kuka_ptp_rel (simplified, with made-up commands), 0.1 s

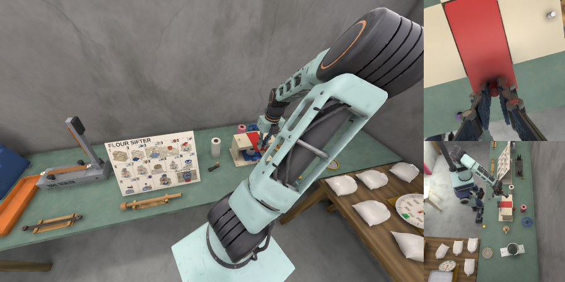R joints 88 31 37 109 -25 48 -17, 272 -390 168, 0 0 -100, -34 -94 1, 14. Torso joints 371. Base. Camera -12 93 728, 59 -36 -73, -52 -85 0

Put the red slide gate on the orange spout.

PTP_REL {A1 -0.02, A2 0.05, A3 -0.04, A4 0.00, A5 -0.03, A6 0.01, A7 0.00}
GRIP(26.8)
